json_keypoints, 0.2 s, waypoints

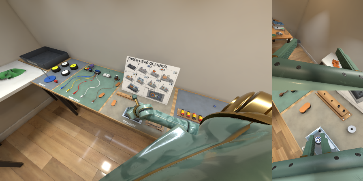R 405 -173 71, 66 12 -75, 17 -99 -1, 18. L 222 635 610, 32 95 -7, 91 -28 29, 110. Base. Head -31 48. Camera 106 -41 640, 57 -34 -75, -52 -85 0
{"right": {"points": [326.6, -187.5, 160.7, 402.1, -154.6, 71.5, 408.3, -191.6, 71.0]}, "left": {"points": [183.8, 521.0, 618.1, 281.1, 616.1, 628.4, 162.3, 653.0, 590.8]}, "base": [0.0, 0.0, 0.000], "head": [-0.546, 0.846]}

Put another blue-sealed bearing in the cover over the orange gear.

{"right": {"points": [326.2, -187.3, 157.1, 403.2, -162.5, 67.9, 406.7, -182.4, 67.6]}, "left": {"points": [183.0, 520.4, 617.6, 280.4, 615.4, 628.1, 161.6, 652.4, 590.6]}, "base": [0.1, 0.0, 0.000], "head": [-0.544, 0.846]}
